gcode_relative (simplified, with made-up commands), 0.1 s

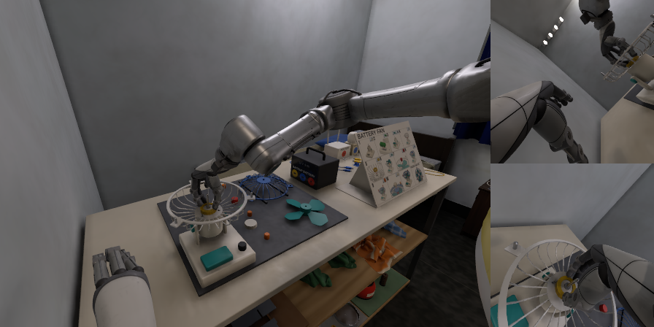R 638 -19 160, -1 0 -100, 99 13 -1, 30, tips 15 28 134, 26 74 136, 7 74 135, -11 43 71. L 543 256 157, 81 -3 -59, -56 29 -78, 104, tips 9 10 133, 25 -112 135, 7 -113 135, -11 -113 131. Base. Camera 210 315 507, 60 -69 -39, -76 -65 -1

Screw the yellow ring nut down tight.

T1 G91 G1 X0.0 Y0.0 Z0.0 A0.3 B0.4 C-11.7 S34.2
T1 M100 (middle) 0.0 0.4 1.1
T2 G91 G1 X-0.1 Y0.4 Z-0.1
